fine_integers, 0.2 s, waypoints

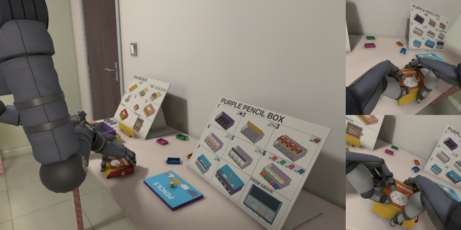R 421 -50 25, 20 17 -96, 90 -42 11, 96, tips 16 -13 122, 22 105 124, 4 104 125, -12 104 121, -27 99 105. L 426 -6 43, -31 -70 -64, -91 40 0, 10, tips 14 -29 125, 15 -65 125, 7 -43 74, -10 -40 66, -21 -39 60. Base. Camera -131 -782 506, 74 60 -29, 63 -77 0
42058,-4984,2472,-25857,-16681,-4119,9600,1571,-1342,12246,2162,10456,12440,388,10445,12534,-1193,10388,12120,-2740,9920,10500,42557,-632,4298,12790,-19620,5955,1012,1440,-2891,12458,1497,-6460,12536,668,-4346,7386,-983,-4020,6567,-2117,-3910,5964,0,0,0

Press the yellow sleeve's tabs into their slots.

42082,-4993,2387,-25909,-16741,-4166,8797,1361,-453,12459,2200,10121,12539,387,10440,12538,-1244,10264,12143,-2941,9910,10504,42562,-647,4296,12789,-19619,5953,1008,1452,-2883,12457,1445,-6430,12527,661,-4349,7400,-991,-4027,6572,-2087,-3913,5965,-15,0,3
